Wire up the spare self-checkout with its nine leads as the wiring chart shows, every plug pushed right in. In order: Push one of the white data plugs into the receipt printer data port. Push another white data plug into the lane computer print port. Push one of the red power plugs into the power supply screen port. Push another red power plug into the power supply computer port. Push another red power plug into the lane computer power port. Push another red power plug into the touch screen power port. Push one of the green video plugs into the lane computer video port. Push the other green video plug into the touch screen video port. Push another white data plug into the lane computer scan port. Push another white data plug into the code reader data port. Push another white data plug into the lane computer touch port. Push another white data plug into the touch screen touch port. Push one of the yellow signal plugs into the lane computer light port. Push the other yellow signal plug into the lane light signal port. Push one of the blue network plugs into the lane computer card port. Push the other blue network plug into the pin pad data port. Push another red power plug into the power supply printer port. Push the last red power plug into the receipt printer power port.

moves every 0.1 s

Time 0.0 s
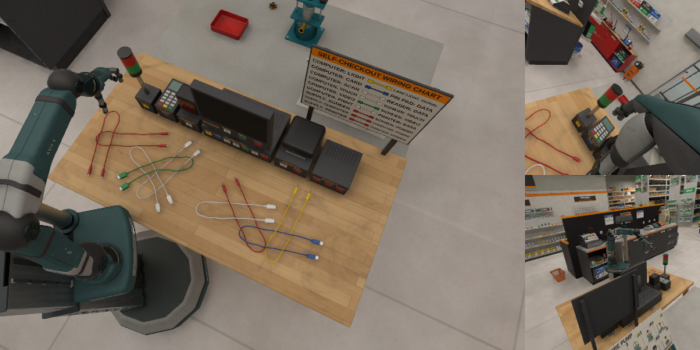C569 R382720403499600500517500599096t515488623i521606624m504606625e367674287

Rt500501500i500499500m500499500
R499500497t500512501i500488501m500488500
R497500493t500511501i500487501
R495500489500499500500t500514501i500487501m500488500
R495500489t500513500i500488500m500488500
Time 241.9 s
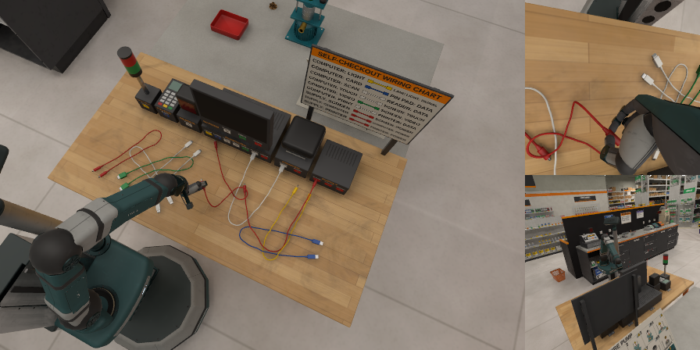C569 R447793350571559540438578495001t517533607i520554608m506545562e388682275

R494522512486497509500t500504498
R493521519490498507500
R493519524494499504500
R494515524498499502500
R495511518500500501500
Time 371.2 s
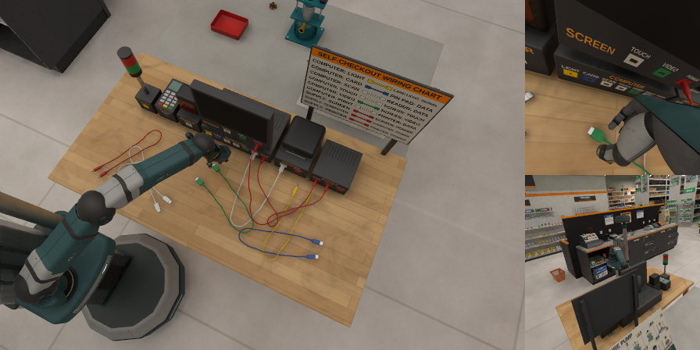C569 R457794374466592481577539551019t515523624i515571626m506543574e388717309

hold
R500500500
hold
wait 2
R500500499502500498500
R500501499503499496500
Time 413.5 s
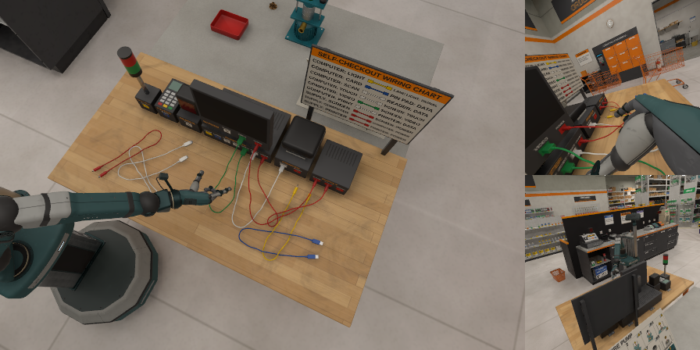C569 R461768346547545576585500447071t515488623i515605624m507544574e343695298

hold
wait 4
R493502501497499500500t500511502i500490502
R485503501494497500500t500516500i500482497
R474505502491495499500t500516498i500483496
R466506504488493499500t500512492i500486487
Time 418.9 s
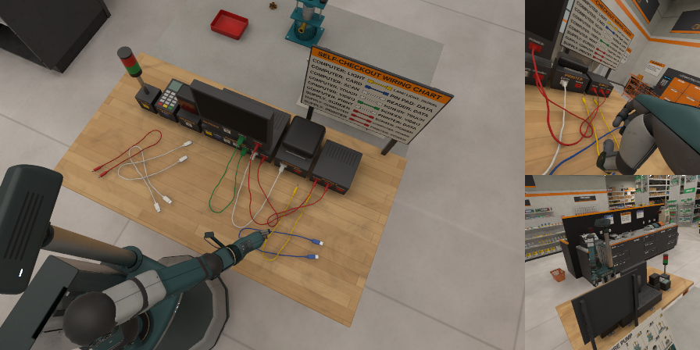C569 R498785301518592535592472528015t517526606i517568607m506544574e416676242

B505500502
B500500511
B499500526
R500500501500500500500 B500500542
B500500556
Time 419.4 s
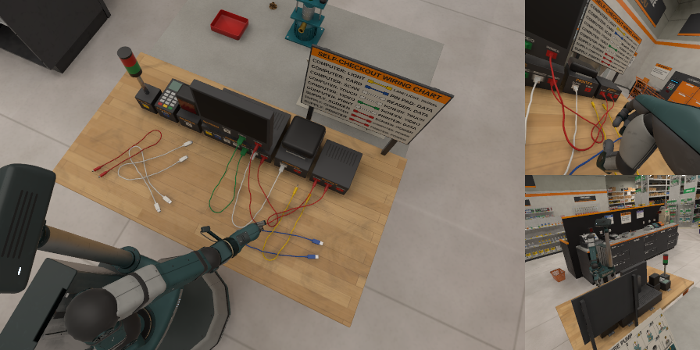C569 R492785310515592536589472536015t517526606i517568607m506544574e417676244

B500500566
R499500500 B500500573
B500500576
B500500576
B500500571
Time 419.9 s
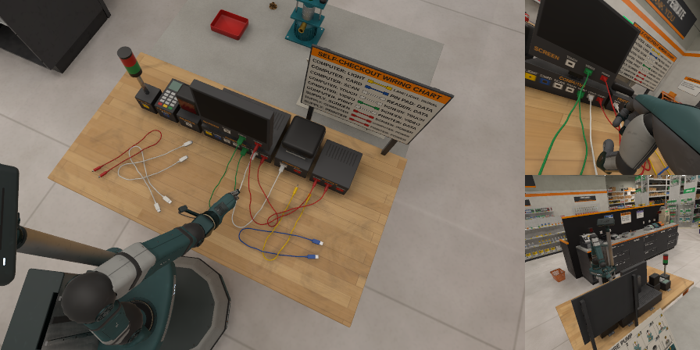C569 R469785336505592539576472558015t517526606i517568607m506544574e414676252

B500500563
B500500553
B500500540
B500500524
R501500500
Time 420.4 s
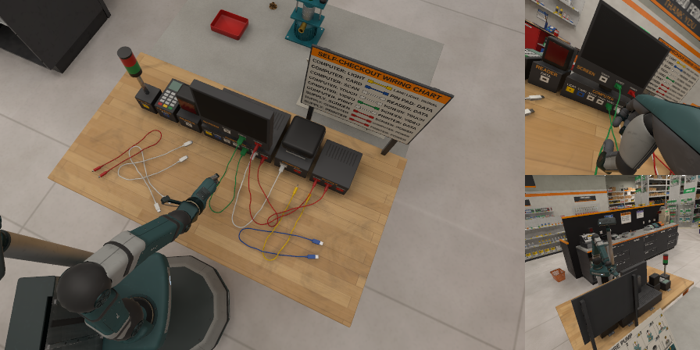C569 R453785347499592539567472569015t517526606i517568607m506544574e411676256

hold
hold
hold
R497501505499497499500 B500500500
R495502511497494497500
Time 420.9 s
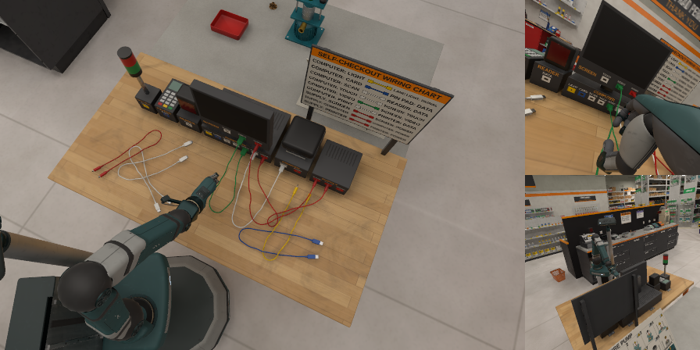C569 R453785348500593538565472570015t517526606i517568607m506544574e411677257

R491504519495491494500
R488506525493488493500
R486506529492486491500
R484506531492485491500
R483506531492484491500
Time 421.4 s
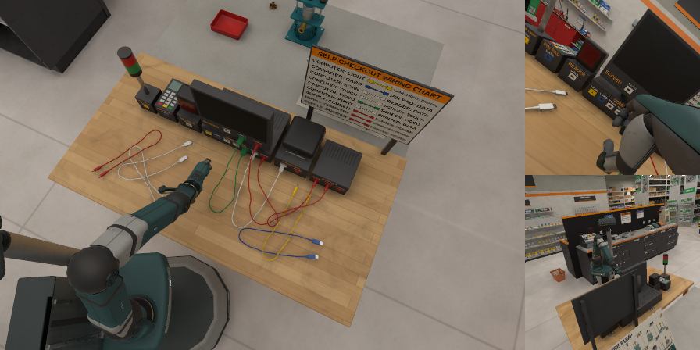C569 R447788362505596526543474587015t517526606i517568607m506544574e412679266

R483506532493484490500
R483507532493484490500
R483508532493485491500
R483508532494485491500
R483508533494484490500
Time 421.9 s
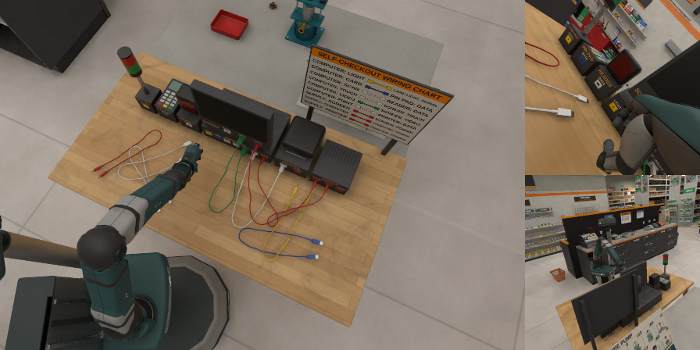C569 R439792378517597516513481597015t517526606i517568607m506544574e412685277

R483509533494484490500
R483510532494484490500
R482511532494484490500
R483511532495485490500
R483510532495485491500
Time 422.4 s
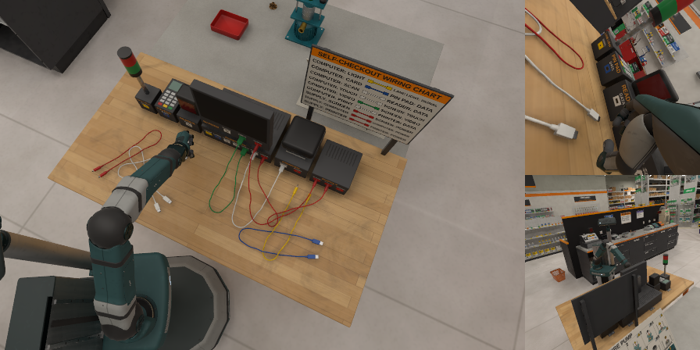C569 R432798394530595512483493598015t517526606i517568607m506544574e411694291

R484509529496486491500
R487507523497489493500
R491505515498493496500
R495502507499496498500
hold
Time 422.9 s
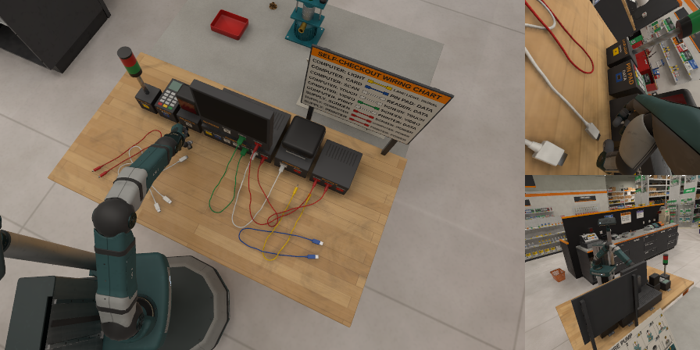C569 R427800403537592512468500595015t517526606i517568607m506544574e409700298

R499500500
hold
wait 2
R497504497500501501500
R494509495499501502500
R492513495499501502500
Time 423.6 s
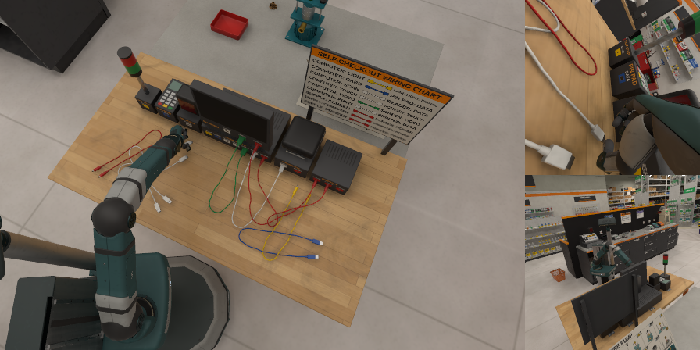C569 R425803402536593511469500595015t517526606i517568607m506544574e409701299

R494514496500501502500
R496513497
R498513499500501501500
R499513500
R500511500
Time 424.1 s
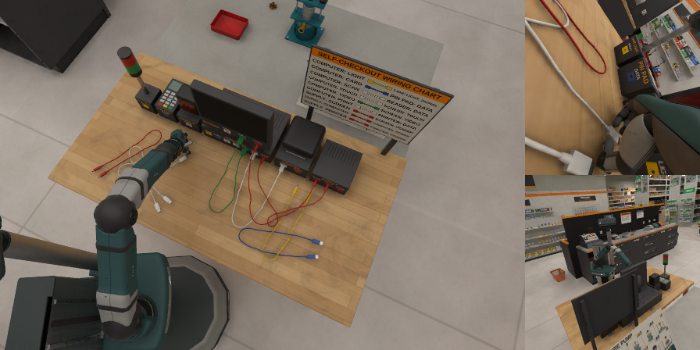C569 R424810401534593511470500595015t517526606i517568607m506544574e409703301

R500506499
hold
Rt501499500i500501501
Rt501499501
Rt501504501i500496502
hold
R500505499i500496501
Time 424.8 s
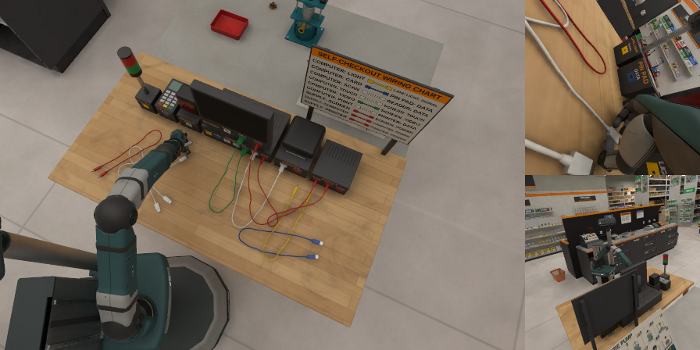C569 R424809401534593512470499596011t517529607i517566607m506544574e409704301

Rt501503500i501495500
hold
Ri501496501
Rt500497500i500496501
Ri500496501
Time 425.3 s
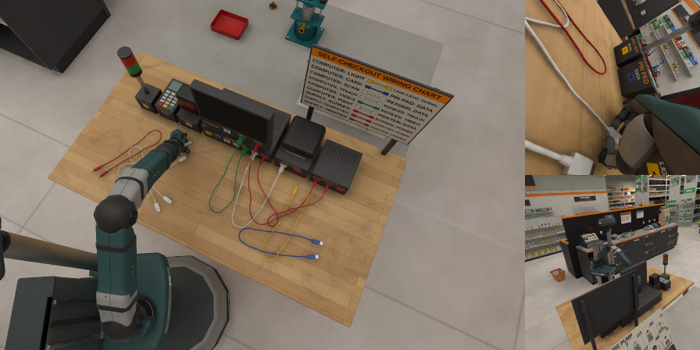C569 R424810401534593512470499595007t517530606i518561607m506544574e409704301

Ri500496501
Ri500496501
Ri500496501
hold
Rt501503499i500499499m500500499
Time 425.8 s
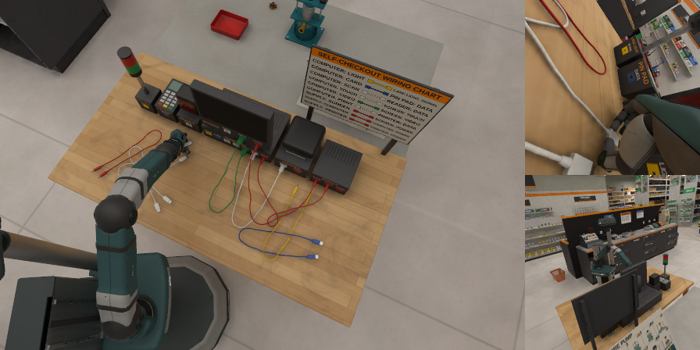C569 R424810401534593512470499595008t517528606i519557607m506543574e409704301

Rt501510497i501493497m500500497
Rt502516494i503488493
Rt502515494i503486493m500500497
Rt502516492i504484491m500500497
Rt502515492m500500497
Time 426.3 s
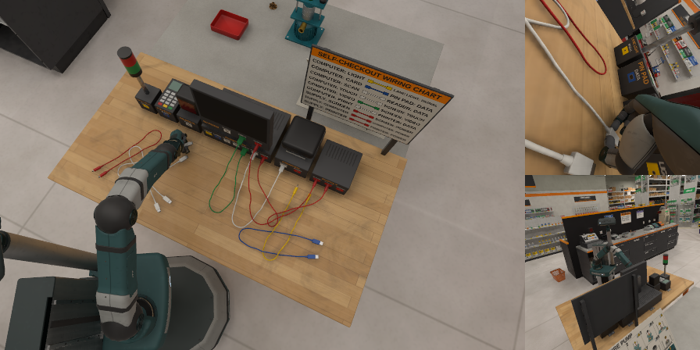C569 R424809401534593512470499595004t517532606i518559607m506544570e409704301

Rm500500497
Rm500500497
hold
Rm500500497
R502504500
R502496500m500500497
R501486500500499499500
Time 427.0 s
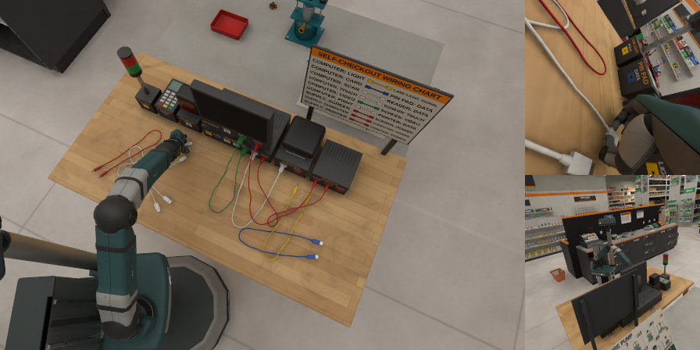C569 R424809401534593511470500595004t519532607i518559608m506544564e409703301

R501472498503496496500t500513493i503484490m500501498
R500464494507494493500t499508495i503488493
R499465493510491490500t499505497i502491495m500501499
R498470493511490488500t499505497
R498472492511490487500
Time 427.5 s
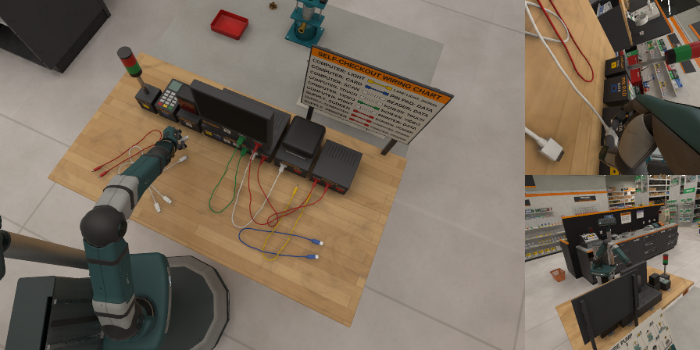C569 R424792399545584530457492590004t518532607i519559608m506545562e407694292

R498473492511491487500
R499473492511492487500
R499473492512492486500
R499473491512492486500
R498473491511493486500
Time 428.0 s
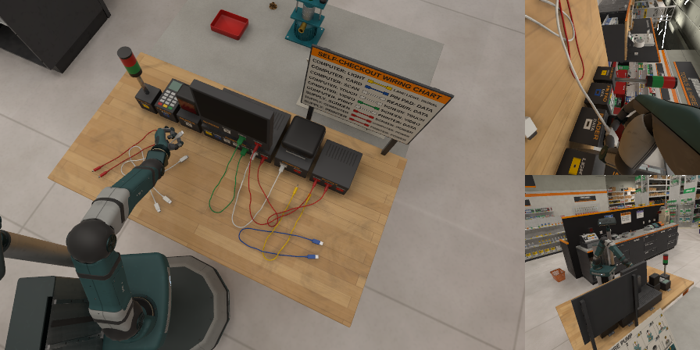C569 R423777396557563553441487580004t518532607i519559608m506545562e405686282

R499473492511494485500
R499472493512494485500
R498470492512495485500i501490494
R498468492512496484500
R499465492512496484500
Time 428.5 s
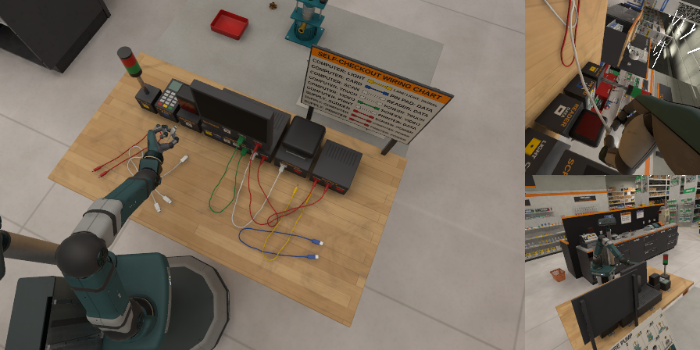C569 R422760392565533569430489571005t518532607i518559608m506545562e403682273

R499462492512497484500
R499456491512498485500t499505497
R498450491512499485500
R499447492511499486500
R499446494509500487500
